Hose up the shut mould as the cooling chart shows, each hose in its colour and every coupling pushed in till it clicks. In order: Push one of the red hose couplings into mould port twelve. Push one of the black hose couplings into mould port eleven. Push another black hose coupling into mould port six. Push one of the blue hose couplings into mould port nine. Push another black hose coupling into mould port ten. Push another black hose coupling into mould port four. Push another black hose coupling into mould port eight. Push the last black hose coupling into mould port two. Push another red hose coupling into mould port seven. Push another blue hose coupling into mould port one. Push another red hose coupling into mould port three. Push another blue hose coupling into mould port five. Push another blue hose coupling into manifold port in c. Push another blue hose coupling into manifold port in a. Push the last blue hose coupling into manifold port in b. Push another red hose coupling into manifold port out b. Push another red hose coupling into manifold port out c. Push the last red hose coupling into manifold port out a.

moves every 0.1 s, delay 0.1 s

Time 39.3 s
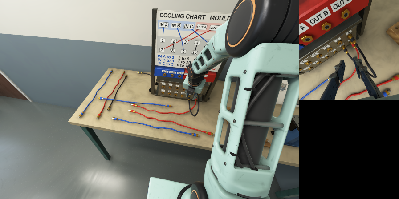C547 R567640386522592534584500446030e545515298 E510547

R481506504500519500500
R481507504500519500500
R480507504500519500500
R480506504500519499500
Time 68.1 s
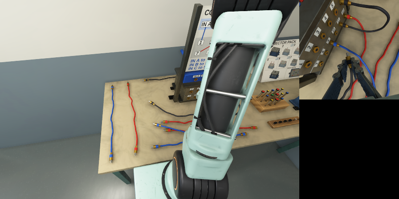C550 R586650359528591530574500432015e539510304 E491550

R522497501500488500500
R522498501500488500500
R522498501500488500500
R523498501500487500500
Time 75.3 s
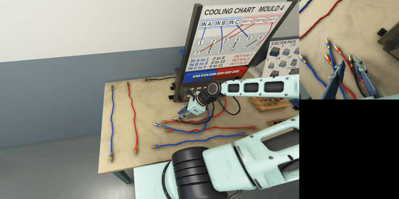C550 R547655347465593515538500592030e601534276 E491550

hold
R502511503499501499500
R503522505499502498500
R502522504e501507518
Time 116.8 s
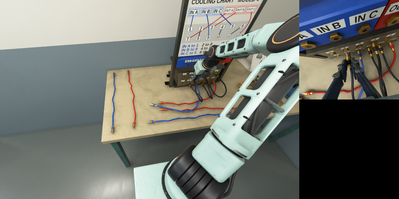C550 R578643411494591540599500514015e579530310 E491550

R499498512502500500500
R498498515503500500500
R497497519505500500500
R497496521506500500500
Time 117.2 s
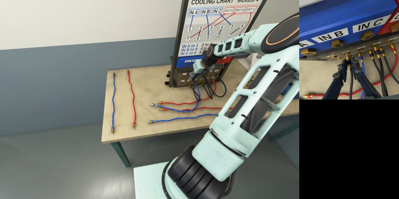C550 R578643415494591540599500514015e579532313 E491550

R496495525507500500500
R496495526
R497496523
R497495522507500500500
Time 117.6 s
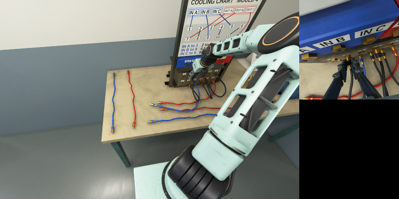C550 R577643417494591541599500514015e579533315 E491550

R497496521
R498497515504500500500
R499498508502500500500
R500499502500500499500
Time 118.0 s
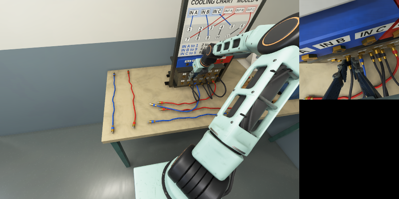C550 R577643418494591541599500515015e579533315 E491550

R501500498499500499500
R501500497
R501500497499500500500
hold
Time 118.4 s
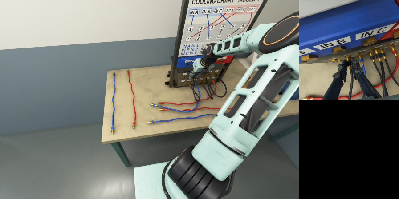C550 R578643416494591540599500515015e578532313 E491550

hold
R500499499500500500500
hold
hold
hold
R500500500
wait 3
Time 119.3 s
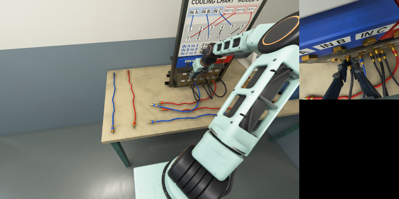C550 R577643417494591540599500515015e578533314 E491550

R500500500500500500510
hold
hold
hold
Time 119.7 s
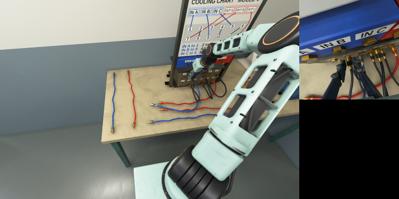C550 R577643417494591540599500515025e578533314 E491550

R500497496
R500487484499500500500
R497479472499499500500
R485481466500494500500
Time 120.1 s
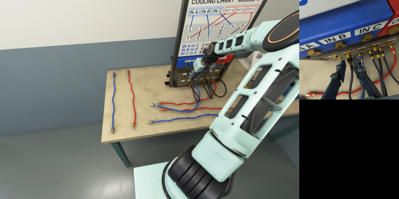C550 R577639412494592540599500515025e578530311 E491550

R474489467500488500500
R473495474499483500500
R476500481499481500505
R478502485499480501500
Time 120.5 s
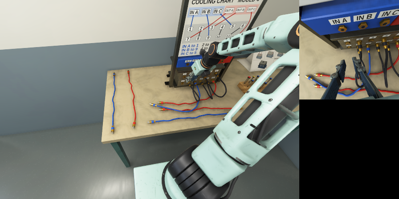C550 R567634399487592538594499533025e578522300 E491550

R479503487500481501500
R479503486500481500500
R478503486500480500500
R479504487500481500500
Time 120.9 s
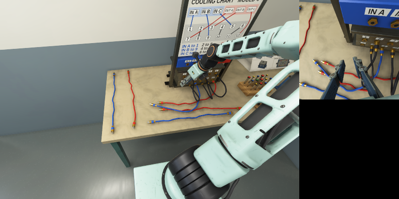C550 R558635393477592533581499559030e583524297 E491550

R479504487500481501500
R479504486499481501500
R479504486499481500500e512513502
R479504487500481500500
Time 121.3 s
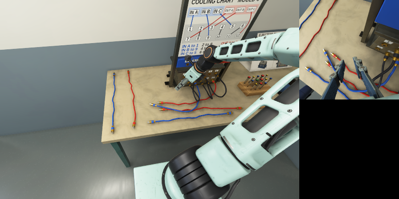C550 R548637387468592524560500580030e588528296 E491550

R479503487500481500500
R479503487500481500500
R478504486500481500500
R479504486500481501500
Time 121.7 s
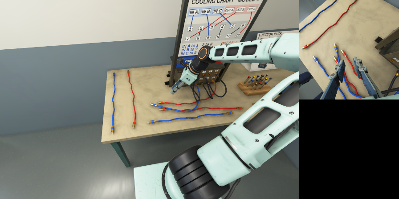C550 R539638381463592514534500594030e592533298 E491550

R479503486500481501500
R479503487500481500500
R479504487499481500500
R480504487499481500500
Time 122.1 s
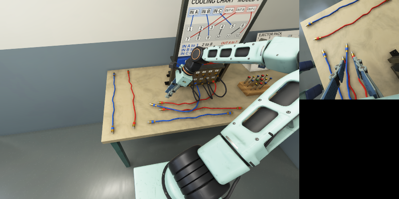C550 R530640375460592503506500600030e593537302 E491550

R479503487500481500500
R479503486500481500500
R479503486500481500500
R479503486500481500500
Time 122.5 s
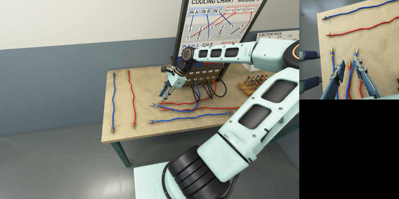C550 R521641370461592491477500597030e592541308 E491550

R479503486500481500500
R480504487500481500500
R480504487499481501500e494512518
R480503486499481500500e492512518
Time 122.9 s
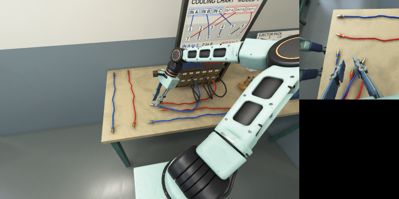C550 R512643364465591480450500587030e589544315 E491550

R479504486500481500500
R479503487500481500500
R480503487500481500500
R479503487500481500500
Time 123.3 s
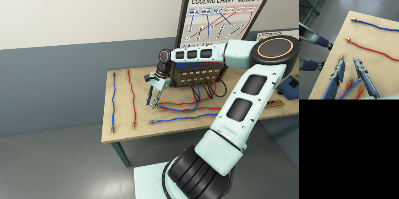C550 R503644358472591470427500568030e584548323 E491550

R479504486500481500500
R480504487500482500500
R480504486500481500500
R480504487500481500500
